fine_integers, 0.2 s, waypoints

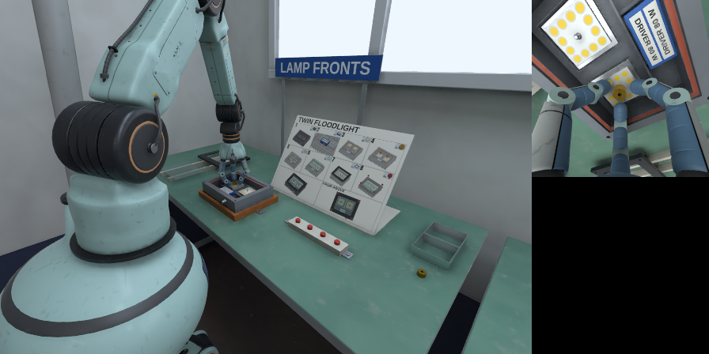R 348 293 57, 1 1 -100, -53 85 0, 28, tips 0 -22 147, 19 11 147, -19 11 147. Base. Camera -64 -452 450, 55 73 -41, 80 -60 -1
34785,29311,5692,-8643,30089,123,2808,0,-2192,14688,1908,1119,14694,-1903,1122,14652,0,0,0

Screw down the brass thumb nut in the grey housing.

34869,29291,5680,-20792,23386,60,2805,0,-2188,14692,1913,1132,14689,-1910,1134,14648,-67,-6,1
